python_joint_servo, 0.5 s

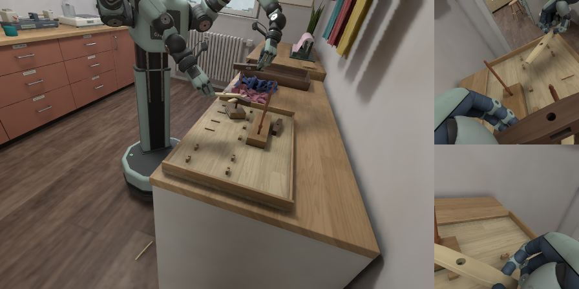R joints 126 8 31 94 10 11 21, 619 -9 964, 12 56 -82, 98 -20 1, 5, tips 15 26 90, 16 50 92, 5 37 53, -8 36 47. L joints 151 24 -16 99 -32 -29 -28, 518 271 1025, -13 -27 -95, -90 44 0, 18, tips 13 -23 105, 20 -53 106, 6 -54 105, -9 -36 47. Torso joints 709. Base. Camera 1222 -391 1255, -67 48 -57, 51 85 12
right.servo_j([2.198, 0.137, 0.543, 1.636, 0.179, 0.193, 0.373])
right.gripper.move(0.005)
right.move_thumb(0.015, 0.026, 0.090)
right.move_index(0.016, 0.050, 0.092)
right.move_middle(0.005, 0.037, 0.053)
right.move_ring(-0.008, 0.036, 0.047)
left.servo_j([2.628, 0.415, -0.282, 1.735, -0.551, -0.511, -0.487])
left.gripper.move(0.018)
left.move_thumb(0.013, -0.023, 0.105)
left.move_index(0.020, -0.053, 0.106)
left.move_middle(0.006, -0.054, 0.105)
left.move_ring(-0.009, -0.036, 0.047)
torso.move(0.709)
base.move(0.000, 0.000, 0.000)

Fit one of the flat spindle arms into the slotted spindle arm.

right.servo_j([2.228, 0.189, 0.540, 1.438, -0.064, -0.230, 0.090])
right.gripper.move(0.000)
right.move_thumb(0.015, 0.029, 0.088)
right.move_index(0.016, 0.045, 0.089)
right.move_ring(-0.008, 0.035, 0.048)
left.servo_j([2.480, 0.402, -0.061, 1.432, -0.626, -0.752, -0.398])
left.gripper.move(0.002)
left.move_thumb(0.015, -0.053, 0.092)
left.move_index(0.018, -0.037, 0.100)
left.move_middle(0.005, -0.040, 0.098)
left.move_ring(-0.009, -0.037, 0.047)
